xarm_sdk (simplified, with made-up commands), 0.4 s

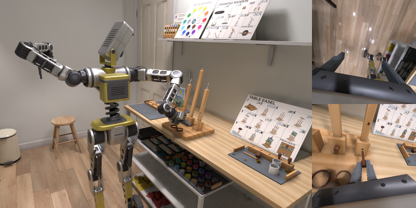R -367 -376 90, -19 -80 -58, -90 -9 42, 15. L 382 315 329, 0 0 -100, 0 -100 0, 110. Base. Camera -1333 499 612, 80 -52 -29, -54 -84 3
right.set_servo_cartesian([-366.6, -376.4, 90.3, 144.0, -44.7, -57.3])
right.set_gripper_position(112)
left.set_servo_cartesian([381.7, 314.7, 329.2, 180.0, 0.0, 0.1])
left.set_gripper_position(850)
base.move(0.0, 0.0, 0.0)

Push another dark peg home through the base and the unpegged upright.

right.set_servo_cartesian([-366.2, -384.5, 90.5, 144.7, -44.9, -57.8])
right.set_gripper_position(3)
left.set_servo_cartesian([381.8, 314.6, 329.3, 180.0, -0.1, 0.1])
base.move(-0.1, 0.0, 0.0)
